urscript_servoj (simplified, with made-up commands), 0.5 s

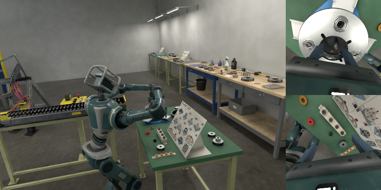R joints 145 69 -121 121 -63 99 19, 340 -299 214, 0 0 -100, 51 -86 0, 110. L joints 108 0 -120 45 -56 83 -37, 596 36 121, 0 -1 -100, -96 -26 0, 59. Torso joints 353. Base. Camera -622 -1321 819, 60 75 -29, 76 -64 -8
right: servoj([2.5298, 1.1957, -2.1105, 2.1133, -1.1053, 1.7238, 0.3273])
right: rq_move(0)
left: servoj([1.8819, -0.0042, -2.0861, 0.7777, -0.9785, 1.4489, -0.6402])
left: rq_move(117)
set_torso([0.353])
set_base([0.000, 0.000, 0.0000])

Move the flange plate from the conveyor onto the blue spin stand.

right: servoj([2.5337, 1.2018, -2.1095, 2.1211, -1.1057, 1.7257, 0.3309])
left: servoj([1.8458, 0.0076, -2.1050, 0.8657, -1.0157, 1.3586, -0.5690])
left: rq_move(87)
set_base([0.000, 0.000, -0.0002])
